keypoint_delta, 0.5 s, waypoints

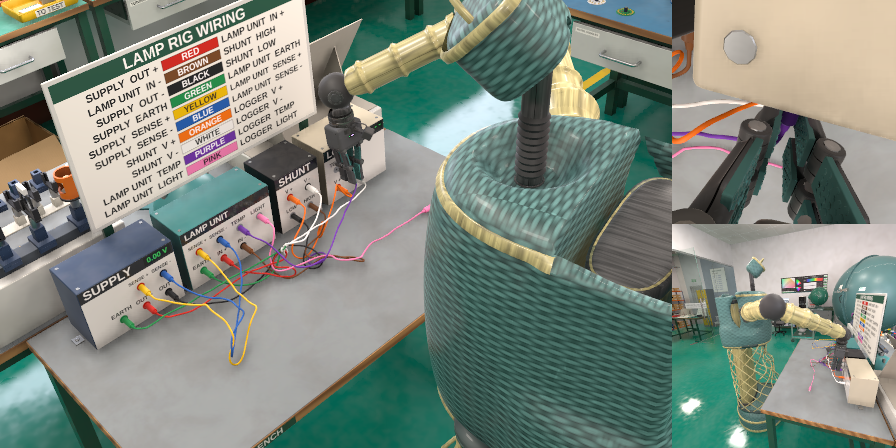R -55 1171 1686, 9 99 -8, 74 -1 68, 13. Base. Camera 2064, -5 62 78, 100 8 0

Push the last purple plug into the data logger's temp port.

R486500515508499509490500492 B500500500
